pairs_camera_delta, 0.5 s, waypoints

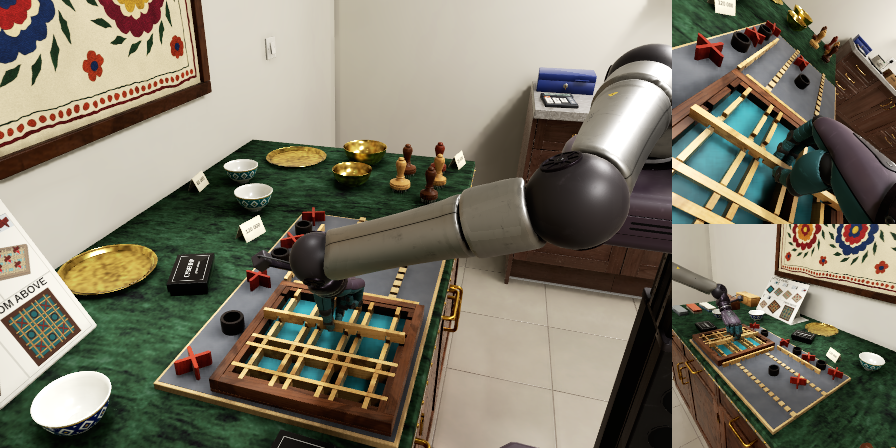R -7 177 927, 1 88 48, 29 -46 84, 3, tips 15 38 124, 23 56 125, 6 56 125, -10 42 57, -21 40 54. Base. Camera 643, -1 -89 -46

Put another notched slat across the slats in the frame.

position x=+0 y=+7 z=+4 rotation rx=+0.4 ry=-0.3 rz=+0.7 grip=-3 thumb thumb_x=+1 thumb_y=+15 thumb_z=-5 index index_x=-1 index_y=-8 index_z=-3 middle middle_x=+0 middle_y=-8 middle_z=-4 ring ring_x=+0 ring_y=+0 ring_z=+0 little little_x=+1 little_y=+0 little_z=+0 | base forward=+0 left=+0 turn_left=+0.0
